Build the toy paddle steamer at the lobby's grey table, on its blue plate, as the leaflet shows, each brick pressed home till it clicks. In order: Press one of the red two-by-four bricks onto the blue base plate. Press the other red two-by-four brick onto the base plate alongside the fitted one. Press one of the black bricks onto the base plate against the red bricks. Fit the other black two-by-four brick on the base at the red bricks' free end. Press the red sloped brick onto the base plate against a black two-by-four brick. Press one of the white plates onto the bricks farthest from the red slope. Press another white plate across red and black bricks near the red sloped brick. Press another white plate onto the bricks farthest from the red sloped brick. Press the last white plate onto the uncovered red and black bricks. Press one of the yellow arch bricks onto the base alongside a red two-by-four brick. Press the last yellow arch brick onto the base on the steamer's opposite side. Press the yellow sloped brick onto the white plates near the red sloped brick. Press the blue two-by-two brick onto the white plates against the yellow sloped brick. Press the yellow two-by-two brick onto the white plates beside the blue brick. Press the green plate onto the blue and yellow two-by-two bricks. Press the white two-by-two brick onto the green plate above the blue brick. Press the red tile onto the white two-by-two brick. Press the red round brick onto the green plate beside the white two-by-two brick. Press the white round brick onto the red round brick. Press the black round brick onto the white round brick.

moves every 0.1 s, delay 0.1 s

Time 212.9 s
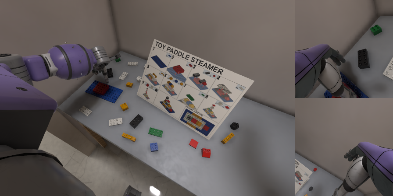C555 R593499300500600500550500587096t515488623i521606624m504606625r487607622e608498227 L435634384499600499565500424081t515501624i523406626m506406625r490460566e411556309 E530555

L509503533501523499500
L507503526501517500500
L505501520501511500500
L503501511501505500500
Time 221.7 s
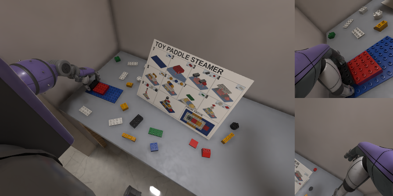C555 R593499300500600500550500587096t515488623i521606624m504606625r487607622e608498227 L422641375499600497459497409057t516490624i524417625m506417624r490457556e396560290 E530555

L501501499502500502500
L501501500
L501502500
L500503500
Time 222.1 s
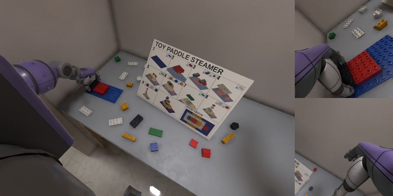C555 R593499300500600500550500587096t515488623i521606624m504606625r487607622e608499227 L422642375497600500459499409057t515490624i524417625m506417624r490457556e395560289 E530555

L499505499
L499505499
L499505499
hold
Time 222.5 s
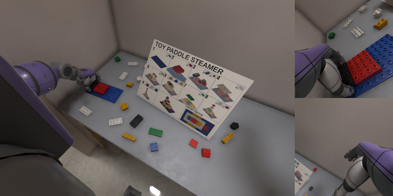C555 R593499300500600500550500587096t515488623i521606624m504606625r487607622e608499227 L422642375497600500459499409057t515490624i524417625m506417624r490457556e396560290 E530555

hold
L500502499t501480498i499509500m500509499
L500500500t500499500i500500501m500501500
L500500500t500501500i500499500m500499500
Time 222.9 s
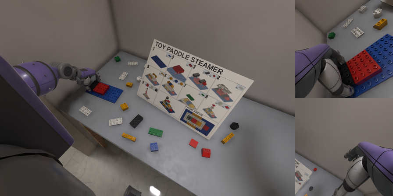C555 R593499300500600500550500587096t515488623i521606624m504606625r487607622e608499227 L422642375497600500459499409058t515490624i524417626m506417625r490457556e396560289 E530555

L500498500t500501500i500499500m500499500
L500490500t500501500i500498500m500498500
L500482501t500502500i500497500m500498500
L500485500t500506499i500495499m500494500r500502504
